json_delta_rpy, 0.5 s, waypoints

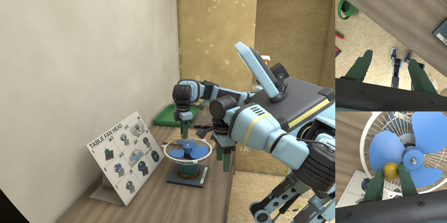R 552 -60 202, 0 -1 -100, -19 98 -1, 27. L 465 251 222, -1 0 -100, 0 -100 0, 66. Base. Camera 710 975 692, -8 -94 -33, -99 10 -6

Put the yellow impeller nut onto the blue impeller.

{"right": {"position": {"x": -5.2, "y": 46.8, "z": 0.0}, "rotation": {"roll": 0.3, "pitch": 0.1, "yaw": 23.0}, "grip": 0.00}, "left": {"position": {"x": -1.1, "y": -0.2, "z": -0.2}, "rotation": {"roll": -0.2, "pitch": -0.5, "yaw": 0.1}}, "base": {"forward": 0.1, "left": 0.2, "turn_left": 0.0}}
